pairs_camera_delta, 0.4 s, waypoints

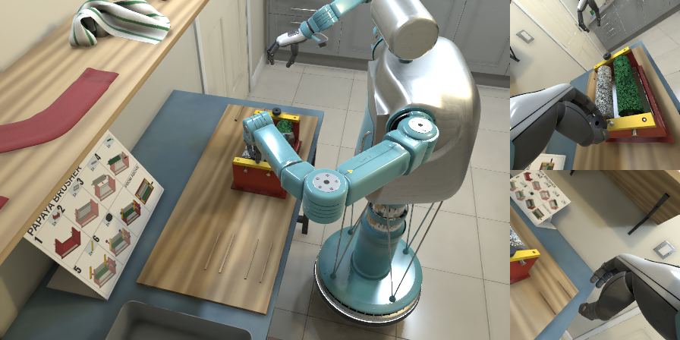R 94 -397 1576, -23 68 69, -97 -17 -16, 44, tips 15 17 124, 22 76 125, 4 76 125. L 2 -48 1312, 2 70 71, 26 68 -68, 23, tips 15 -25 125, 21 -63 126, 4 -62 125. Base. Camera 1086, -2 -70 -71

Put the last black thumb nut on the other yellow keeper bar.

R: position x=+0 y=+0 z=+0 grip=+1 thumb thumb_x=+0 thumb_y=+0 thumb_z=+0 index index_x=+0 index_y=+0 index_z=+0 middle middle_x=+0 middle_y=+0 middle_z=+0 | L: position x=+10 y=+2 z=+11 rotation rx=+0.1 ry=+0.3 rz=-0.2 grip=-15 thumb thumb_x=+2 thumb_y=-28 thumb_z=-9 index index_x=-1 index_y=+16 index_z=-6 middle middle_x=+1 middle_y=+7 middle_z=-3 | base forward=+0 left=+0 turn_left=+0.0
